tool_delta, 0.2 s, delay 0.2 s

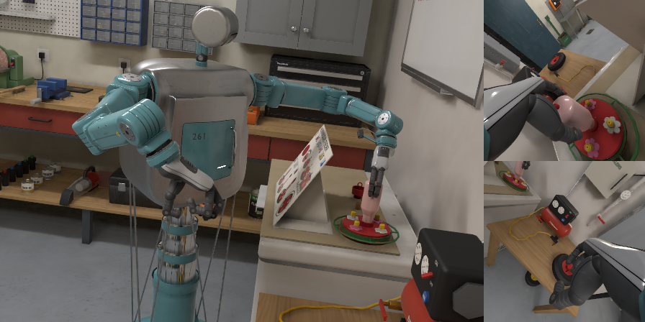R -57 421 930, 0 100 0, 100 0 2, 26, tips 16 18 107, 16 75 108, 6 44 74. L 474 516 1519, 0 100 2, 23 -2 97, 65, tips 15 -7 124, 24 -87 125, 6 -87 126. Base. Camera 682, 3 29 96, 99 -10 0

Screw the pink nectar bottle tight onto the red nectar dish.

R500500500500500500499t500500500i500500500m500500500 L501498498502501425501t500501500i500500500m500500500 B500500500
